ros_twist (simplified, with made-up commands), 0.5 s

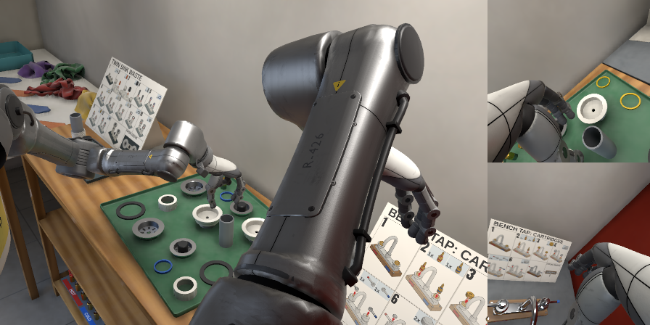R 668 -141 489, 0 0 -100, 100 0 0, 104, tips 9 -10 133, 25 112 135, 7 113 135, -11 113 131. L 548 402 141, 0 0 -100, -92 -40 0, 49, tips 13 -18 134, 26 -84 136, 7 -84 136, -11 -44 71. Base. Camera 432 -558 843, 14 85 -51, 99 -14 5

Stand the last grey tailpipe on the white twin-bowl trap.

right_twist: {linear: {x: 0.000, y: 0.000, z: 0.000}, angular: {x: 0.00, y: 0.00, z: 0.00}}
right_gripper: {position: 0.104}
right_thumb: {thumb_x: 0.000, thumb_y: 0.000, thumb_z: 0.000}
right_index: {index_x: 0.000, index_y: 0.000, index_z: 0.000}
right_middle: {middle_x: 0.000, middle_y: 0.000, middle_z: 0.000}
right_ring: {ring_x: 0.000, ring_y: 0.000, ring_z: 0.000}
left_twist: {linear: {x: 0.007, y: -0.026, z: -0.030}, angular: {x: 0.00, y: 0.00, z: -0.04}}
left_gripper: {position: 0.050}
left_thumb: {thumb_x: 0.000, thumb_y: 0.000, thumb_z: 0.000}
left_index: {index_x: 0.000, index_y: 0.000, index_z: 0.000}
left_middle: {middle_x: 0.000, middle_y: 0.000, middle_z: 0.000}
left_ring: {ring_x: 0.000, ring_y: 0.000, ring_z: 0.000}
cmd_vel: {linear: {x: 0.000, y: 0.000}, angular: {z: 0.000}}
